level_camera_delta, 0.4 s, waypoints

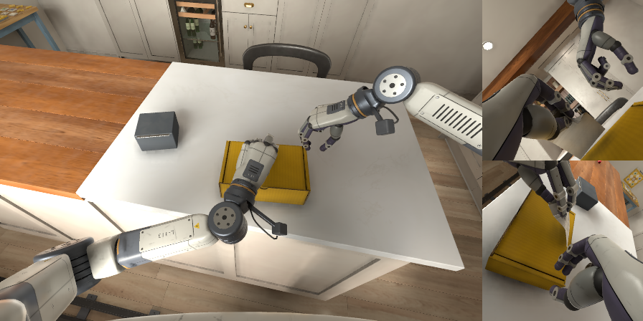R 199 456 407, 0 100 1, -96 0 26, 23, tips 15 28 124, 23 66 125, 6 66 125, -10 40 66, -21 39 59. L 68 437 383, 22 45 87, -36 86 -36, 0, tips 15 -43 124, 24 -51 125, 6 -52 125, -10 -43 56, -22 -42 51. Base. Head 0 52. Camera 592, 0 79 62, 100 0 0

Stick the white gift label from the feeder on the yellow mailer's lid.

R500500500500500500501t500499500i500500500m500500501r500500500l500500499 L501509499499498498501t503490497i498506498m499505497r500501500l501501501 B500500500
